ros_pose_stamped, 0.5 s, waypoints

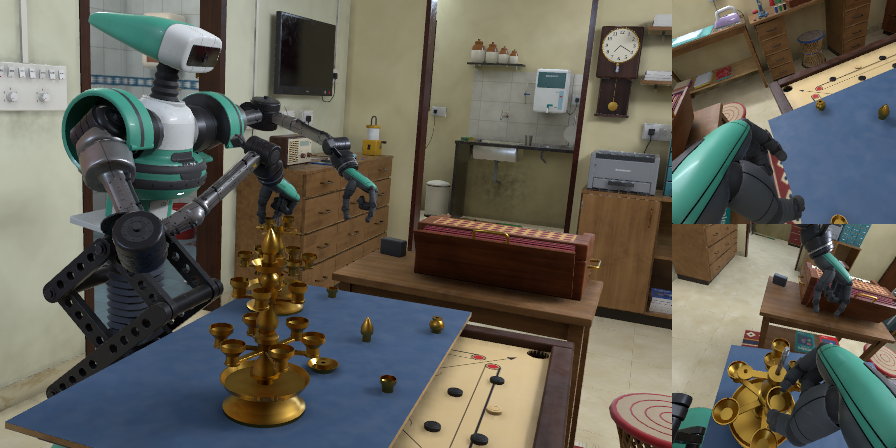R 323 45 272, -34 14 -93, 33 94 2, 13, tips 16 28 124, 15 67 125, 6 45 63, -10 43 56, -22 42 51. L 461 301 253, 0 -36 -93, -100 1 -1, 28, tips 15 -17 124, 15 -77 125, 6 -43 74, -10 -40 66, -21 -39 59. Base. Camera 1031 -1377 581, -35 92 -20, 93 36 6
right_pose: {position: {x: 0.3229, y: 0.0447, z: 0.2718}, orientation: {x: -0.164, y: -0.968, z: -0.044, w: 0.183}}
right_gripper: {position: 0.0134}
right_thumb: {thumb_x: 0.0157, thumb_y: 0.0276, thumb_z: 0.1241}
right_index: {index_x: 0.0147, index_y: 0.0670, index_z: 0.1252}
right_middle: {middle_x: 0.0061, middle_y: 0.0450, middle_z: 0.0625}
right_ring: {ring_x: -0.0100, ring_y: 0.0426, ring_z: 0.0559}
right_little: {little_x: -0.0220, little_y: 0.0423, little_z: 0.0509}
left_pose: {position: {x: 0.4609, y: 0.3012, z: 0.2527}, orientation: {x: 0.693, y: -0.697, z: 0.131, w: 0.128}}
left_gripper: {position: 0.0284}
left_thumb: {thumb_x: 0.0148, thumb_y: -0.0167, thumb_z: 0.1244}
left_index: {index_x: 0.0150, index_y: -0.0769, index_z: 0.1254}
left_middle: {middle_x: 0.0065, middle_y: -0.0433, middle_z: 0.0738}
left_ring: {ring_x: -0.0097, ring_y: -0.0405, ring_z: 0.0658}
left_little: {little_x: -0.0212, little_y: -0.0387, little_z: 0.0593}
base: {forward: 0.0000, left: 0.0000, turn_left: 0.000}

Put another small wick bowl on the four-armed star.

right_pose: {position: {x: 0.3234, y: 0.0446, z: 0.2610}, orientation: {x: -0.164, y: -0.968, z: -0.044, w: 0.183}}
right_gripper: {position: 0.0000}
right_thumb: {thumb_x: 0.0162, thumb_y: 0.0409, thumb_z: 0.1205}
right_index: {index_x: 0.0173, index_y: 0.0541, index_z: 0.1220}
right_middle: {middle_x: 0.0061, middle_y: 0.0447, middle_z: 0.0628}
right_ring: {ring_x: -0.0101, ring_y: 0.0428, ring_z: 0.0558}
right_little: {little_x: -0.0216, little_y: 0.0423, little_z: 0.0508}
left_pose: {position: {x: 0.4610, y: 0.3009, z: 0.2527}, orientation: {x: 0.692, y: -0.698, z: 0.136, w: 0.125}}
left_gripper: {position: 0.0287}
left_thumb: {thumb_x: 0.0149, thumb_y: -0.0165, thumb_z: 0.1244}
left_index: {index_x: 0.0150, index_y: -0.0781, index_z: 0.1254}
left_middle: {middle_x: 0.0065, middle_y: -0.0436, middle_z: 0.0736}
left_ring: {ring_x: -0.0097, ring_y: -0.0407, ring_z: 0.0657}
left_little: {little_x: -0.0210, little_y: -0.0386, little_z: 0.0592}
base: {forward: 0.0001, left: -0.0001, turn_left: 0.000}
